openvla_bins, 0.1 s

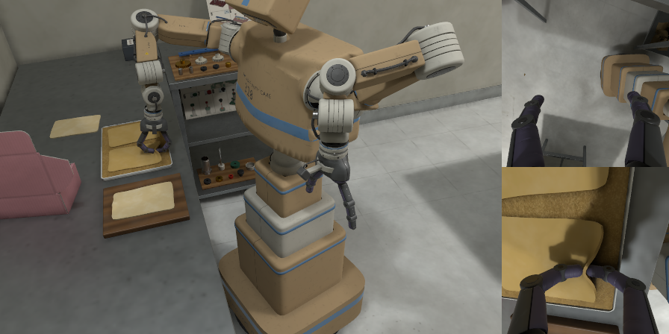R -338 -49 1574, -8 81 58, 98 -6 21, 4, tips 0 -12 130, 0 9 131. L 180 86 1012, 6 79 60, -53 -49 69, 126, tips 0 75 146, 0 -74 147. Base. Camera 904, -6 -80 -60

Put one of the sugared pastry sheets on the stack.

128 128 128 128 128 128 0 128 130 128 128 127 128 128 128 128 128 128 128 255 128 128 128 128 128 128 128 128 128
